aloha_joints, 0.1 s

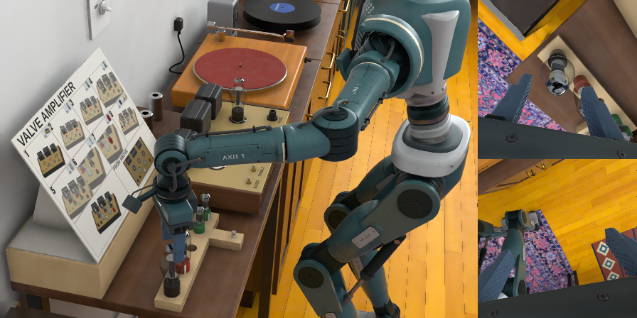R joints 50 117 -33 130 -64 94 -157, 244 -409 1072, 0 0 -100, 0 -100 0, 110. L joints 115 95 -120 65 90 -85 16, 294 705 908, -1 0 -100, 72 -69 0, 60. Torso joints 381. Base. Camera -240 1680 1848, 32 -77 -55, -91 -41 4
[2.015, 1.658, -2.097, 1.127, 1.573, -1.485, 0.285, 0.55, 0.867, 2.037, -0.571, 2.277, -1.119, 1.633, -2.736, 1.00, 0.381, 0.000, 0.000, 0.000]

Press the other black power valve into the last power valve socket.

[1.948, 1.623, -2.172, 1.088, 1.658, -1.366, 0.274, 0.55, 0.868, 2.038, -0.571, 2.277, -1.119, 1.633, -2.736, 1.00, 0.381, 0.000, 0.000, 0.000]
